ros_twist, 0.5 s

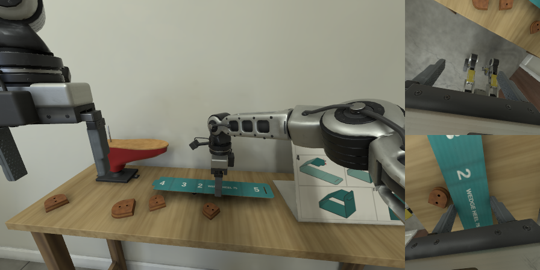R 572 -109 44, 0 0 -100, 98 -21 0, 71. L 362 179 249, 0 0 -100, 0 -100 0, 110. Base. Camera 133 -10 373, 94 -10 -33, -10 -99 0

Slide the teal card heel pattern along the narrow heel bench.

right_twist: {linear: {x: 0.000, y: 0.000, z: 0.000}, angular: {x: 0.00, y: 0.00, z: 0.00}}
right_gripper: {position: 0.067}
left_twist: {linear: {x: 0.000, y: 0.000, z: 0.000}, angular: {x: 0.00, y: 0.00, z: 0.00}}
left_gripper: {position: 0.110}
cmd_vel: {linear: {x: -0.261, y: 0.003}, angular: {z: -0.034}}
